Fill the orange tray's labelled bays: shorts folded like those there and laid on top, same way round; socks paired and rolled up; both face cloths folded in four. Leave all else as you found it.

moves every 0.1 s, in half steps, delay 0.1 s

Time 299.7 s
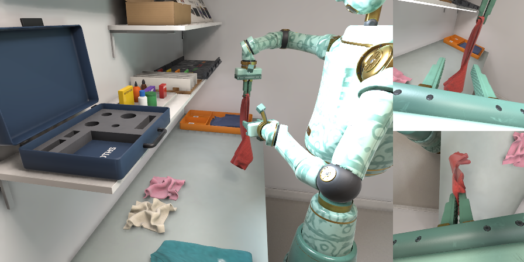C522 R560582558501600500401501484005e612522607 L558595513482509598598498518051e584588389

R500500504 L508502540519506510500
L503500514
hold
hold
hold
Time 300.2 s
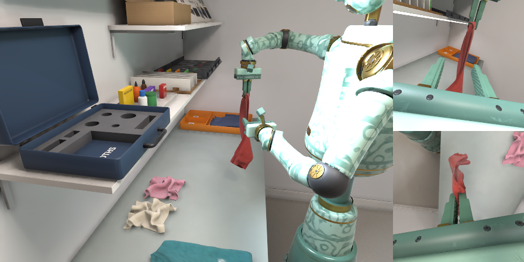C522 R560582558501600500401501484005e612522607 L559595518485500599599500515051e583589393

hold
hold
hold
hold
hold
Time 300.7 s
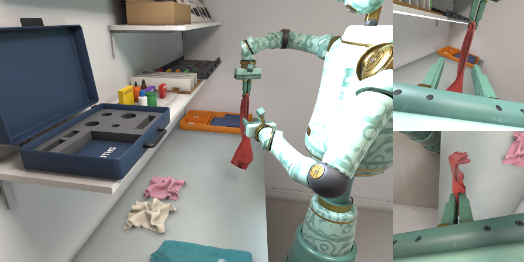C522 R560582558501600500401501484005e612522607 L559595519485500599599500515051e583589393

hold
hold
hold
hold
hold
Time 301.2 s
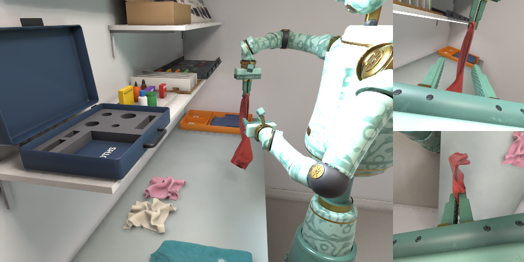C522 R560582558501600500401501484005e612522607 L559595519485500599599500515051e583589393

hold
hold
hold
hold
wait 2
R500502496 L500500500493500537500
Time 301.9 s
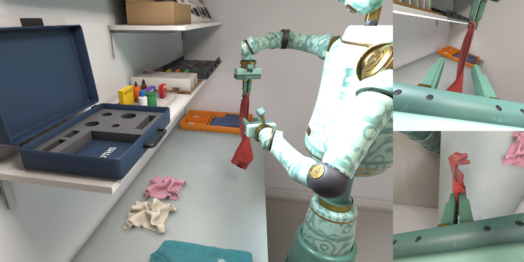C522 R560582558501600500401501484005e612522607 L559595519485500599599500515051e583589393

R498504490 L500500500488500576500
R499504487 L500498500485500592500
R499502487 L502498499483500593500
R500502489 L502498499483500591500
R500504489 L500500500485500590500
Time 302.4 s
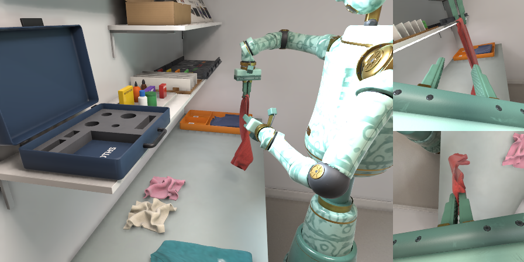C522 R559583556501600500401501484005e611522606 L559595519484500599580559513051e583589393

R498504490 L500500500485500590500
R497504488 L500500500485500590500
R499504487 L499498498485500590500
R500504489 L502498499485500590500
R500504489 L502498499485500592500
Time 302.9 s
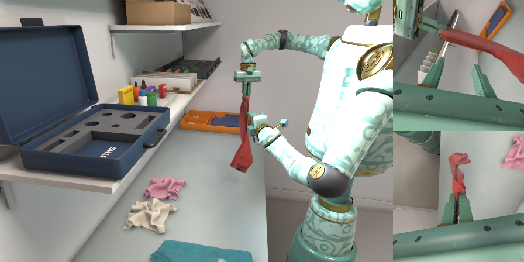C522 R559584553501600500401501484005e608522605 L558595519484500599507600501051e583589393

R500504489 L502500499485500590500
R500504489 L500500500485500590500
R497504488 L500500500483500591500
R497504488499500503500 L500500500483500591500
R500504489 L500498500485500590500
